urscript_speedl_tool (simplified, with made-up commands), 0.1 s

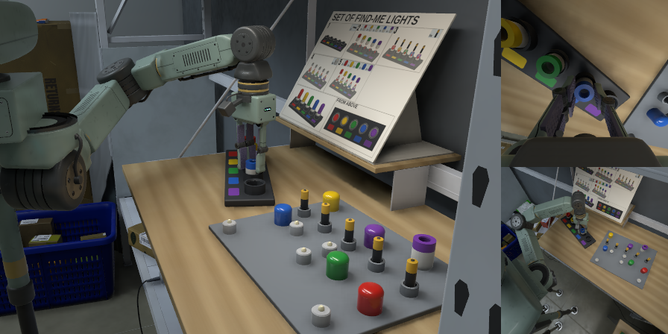R 5 318 945, 0 100 0, 67 0 -75, 30. Base. Camera 376, 0 33 94, 100 1 0

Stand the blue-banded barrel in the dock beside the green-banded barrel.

speedl(in_tool([0.001, 0.001, 0.013, 0.00, 0.00, 0.00]), a=5)
rq_move(159)
set_base([0.000, 0.000, 0.00])
